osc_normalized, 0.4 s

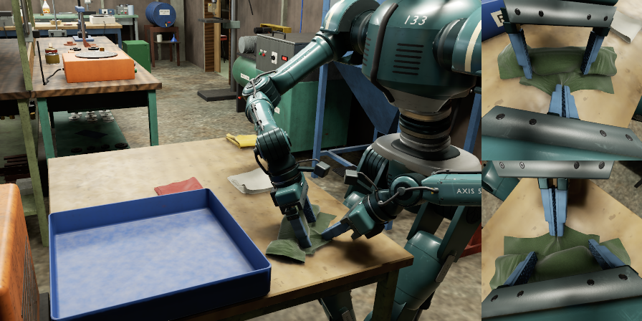R 370 77 21, -32 27 -91, 66 75 -1, 100. L 336 109 18, 37 -61 -70, -86 -51 -1, 3. Base. Camera 891 757 518, -43 -83 -37, -89 45 2

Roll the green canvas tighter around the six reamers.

[0.000, 0.000, 0.000, 0.000, 0.000, 0.000, -0.81, -0.015, 0.012, 0.001, 0.000, 0.000, 0.000, 0.92, 0.000, 0.000, 0.000]
